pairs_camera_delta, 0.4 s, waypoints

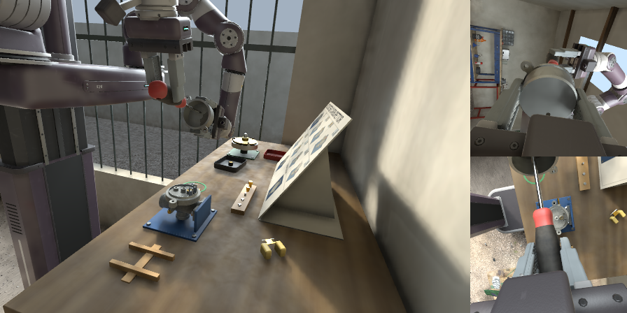R -125 -119 451, -1 85 52, 96 15 -23, 33. L -90 -103 610, -23 -2 -97, 17 -98 -2, 70. Base. Camera 325, 9 -94 -32

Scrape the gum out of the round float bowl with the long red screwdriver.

R: position x=+14 y=+3 z=-1 rotation rx=+0.3 ry=-0.4 rz=+0.1 grip=-33 | L: position x=-1 y=+0 z=-1 rotation rx=+0.0 ry=+0.0 rz=-0.1 grip=-10 | base forward=+0 left=+0 turn_left=+0.0
